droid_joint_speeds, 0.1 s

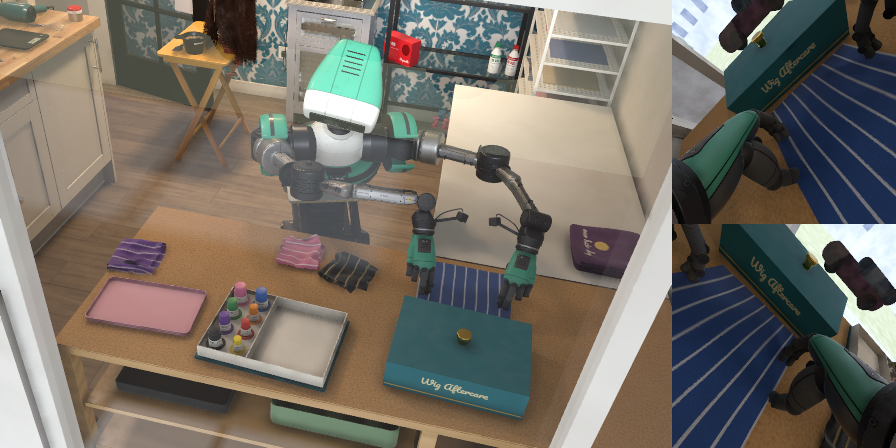R joints 120 -12 -93 59 66 -86 85, 617 167 828, -4 1 -100, 98 -20 -4, 50, tips 15 15 124, 24 79 125, 6 79 125, -10 40 66, -22 39 60. L joints 118 58 -93 65 109 -62 -28, 695 377 828, -2 0 -100, -85 52 1, 50, tips 15 -14 124, 24 -79 126, 7 -80 125, -10 -41 66, -21 -39 59. Torso joints 88. Base. Camera 1892 -365 1993, -79 17 -59, 16 98 7

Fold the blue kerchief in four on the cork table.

[0.01, 0.01, 0.06, 0.02, -0.04, -0.05, -0.01, 0.48, 0.000, 0.000, 0.000, 0.000, 0.000, 0.000, 0.000, 0.000, 0.000, 0.000, 0.000, 0.000, 0.000, 0.000, 0.000, 0.02, 0.03, 0.00, 0.04, -0.01, 0.00, 0.01, 0.48, 0.000, 0.000, 0.000, 0.000, 0.000, 0.000, 0.000, 0.000, 0.000, 0.000, 0.000, 0.000, 0.000, 0.000, 0.000, -0.010, 0.000, 0.000, 0.00]
